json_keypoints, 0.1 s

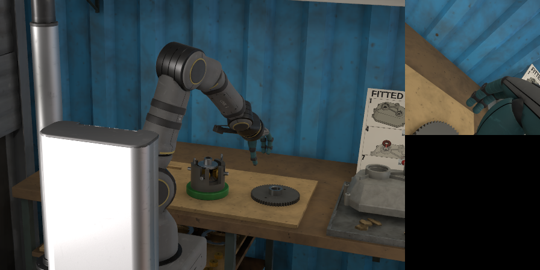R 529 -136 131, 25 -5 -97, 94 -25 25, 48, tips 13 9 105, 20 70 105, 5 70 105. Base. Camera -1179 -529 760, 90 30 -31, 32 -95 2
{"arm": {"points": [499.1, -129.1, 246.9, 496.9, -127.1, 122.2, 560.5, -144.0, 139.3], "thumb": [12.9, 9.1, 104.7], "index": [19.9, 69.8, 105.5], "middle": [5.1, 69.6, 105.2]}, "base": [0.0, 0.0, 0.000]}

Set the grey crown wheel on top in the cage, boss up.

{"arm": {"points": [522.0, -163.0, 218.7, 501.6, -172.1, 95.8, 569.5, -159.2, 103.2], "thumb": [13.0, 8.2, 104.6], "index": [19.9, 69.4, 105.5], "middle": [5.1, 70.6, 105.2]}, "base": [0.0, -0.3, 0.000]}
